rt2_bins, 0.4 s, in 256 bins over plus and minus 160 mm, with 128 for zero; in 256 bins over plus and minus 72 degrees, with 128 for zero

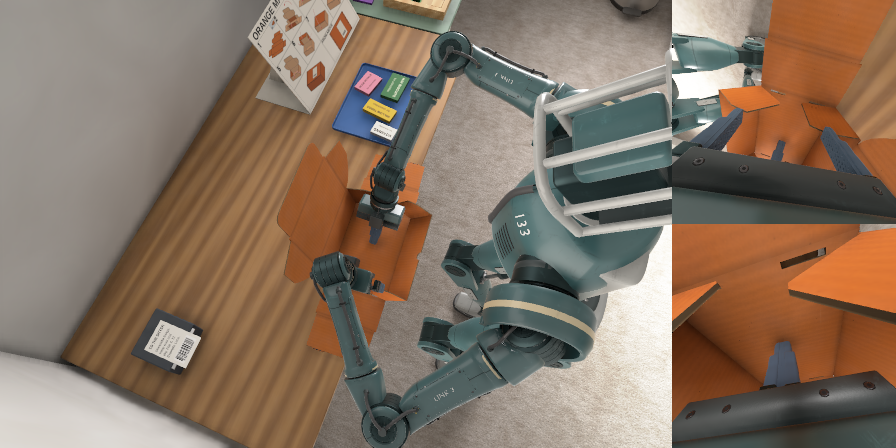R 404 33 18, 1 42 -91, -100 0 -1, 0. L 393 185 110, -15 -24 -96, 99 3 -16, 109. Base. Camera 266 474 1171, 20 -35 -91, -93 -37 -6

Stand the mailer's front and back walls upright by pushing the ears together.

0 128 128 128 128 128 128 254 119 126 120 129 122 128 34 128 128 128
